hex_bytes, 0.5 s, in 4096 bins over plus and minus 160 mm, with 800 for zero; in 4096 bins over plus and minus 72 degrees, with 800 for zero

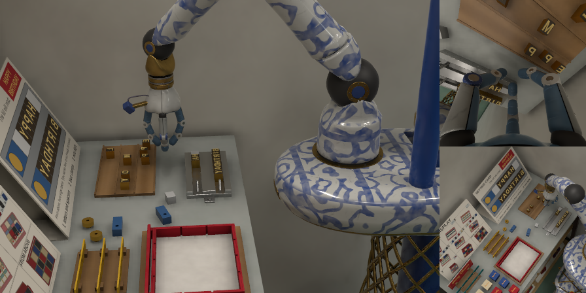R -146 780 1550, 1 100 -1, -5 1 100, 23, tips 0 -20 146, 16 9 146, -16 10 146. Base. Camera 851, -1 46 89, 100 2 0

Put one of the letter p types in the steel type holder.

A5B88886E800800800D0E800800800800800800800800800800800800
